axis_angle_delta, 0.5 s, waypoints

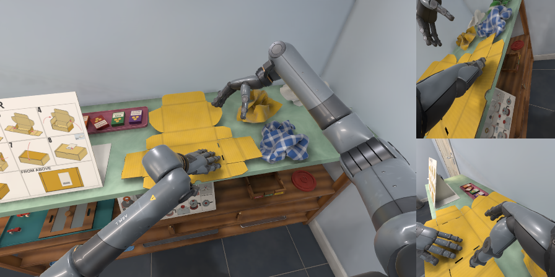R 636 -184 972, -43 48 -77, 81 58 -9, 96, tips 17 -13 122, 29 106 123, 6 107 124, -18 107 121. L 470 -47 829, -1 -1 -100, -71 71 0, 29, tips 57 -103 74, 33 -144 96, 6 -153 102, -22 -144 97. Base. Camera 128 -15 1394, 67 -13 -73, -19 -98 0

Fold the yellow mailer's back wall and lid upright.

right position: 4.2 1.5 1.3; rotation: 0.29 0.56 -0.77 46.3; thumb: 0.0 0.0 0.0; index: 0.0 0.0 0.0; ring: 0.0 0.0 0.0
left position: -0.1 -0.1 -2.8; rotation: -0.01 -0.82 0.58 0.6; gripper: 2.9; thumb: 0.1 0.0 0.0; index: 0.0 -0.1 -0.1; middle: 0.0 0.0 0.0; ring: 0.0 0.0 -0.1
